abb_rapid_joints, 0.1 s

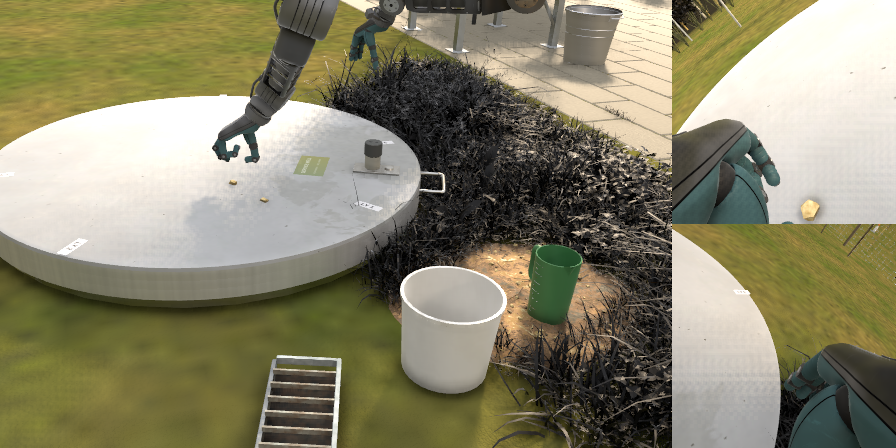R joints 10 17 -39 89 -5 -58 45, 510 -111 327, 0 0 -100, 100 0 0, 96, tips 15 -12 123, 21 106 124, 4 106 125, -13 107 122. L joints -16 30 -24 79 -21 -49 97, 324 399 169, -1 -1 -100, -64 -77 2, 22, tips 17 -22 106, 17 -73 107, 7 -44 73, -10 -40 65. Torso joints 6. Base. Camera -1069 1050 801, 73 -50 -46, -55 -83 3
T_ROB_R: MoveAbsJ [10.2,17.4,-39.3,89.0,-5.4,-57.8,45.1], vmax, fine, tool0;
T_ROB_R: g_MoveTo 96.0;
T_ROB_R: Set_thumb [14.9,-12.0,123.1];
T_ROB_R: Set_index [21.1,105.6,124.2];
T_ROB_R: Set_middle [4.0,106.3,125.3];
T_ROB_R: Set_ring [-12.5,106.7,121.6];
T_ROB_L: MoveAbsJ [-15.7,30.2,-23.7,79.2,-21.4,-49.1,97.4], vmax, fine, tool0;
T_ROB_L: g_MoveTo 21.7;
T_ROB_L: Set_thumb [16.5,-21.7,106.1];
T_ROB_L: Set_index [16.7,-73.1,107.3];
T_ROB_L: Set_middle [6.5,-43.8,73.0];
T_ROB_L: Set_ring [-10.4,-40.5,64.9];
Set_torso [6.4];
Set_base [0.0,0.0,0.0];

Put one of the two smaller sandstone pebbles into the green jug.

T_ROB_R: MoveAbsJ [10.2,17.3,-39.3,88.9,-5.4,-57.8,45.1], vmax, fine, tool0;
T_ROB_L: MoveAbsJ [-12.2,26.7,-24.5,70.9,-25.6,-45.2,99.9], vmax, fine, tool0;
T_ROB_L: g_MoveTo 19.4;
T_ROB_L: Set_thumb [16.5,-21.6,106.2];
T_ROB_L: Set_index [16.9,-70.7,107.2];
T_ROB_L: Set_middle [6.5,-43.7,74.7];
T_ROB_L: Set_ring [-9.4,-40.5,65.8];
Set_base [0.1,-0.1,0.0];
